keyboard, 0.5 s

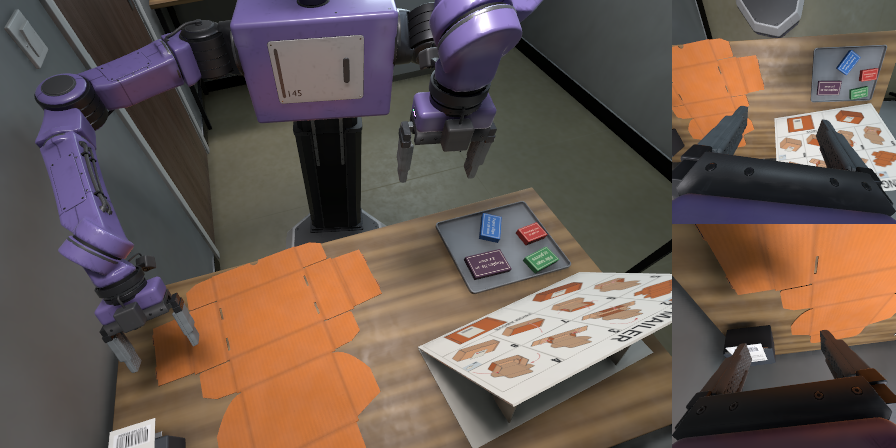R -333 600 164, 24 83 -50, 91 -2 41, 94. L 135 394 374, 0 100 0, 100 0 3, 94. Base. Camera 1579, -4 82 57, 100 5 0

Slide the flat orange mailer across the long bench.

R> a6 f2 s2 L> a5 f9 s3 k1 e3 l1
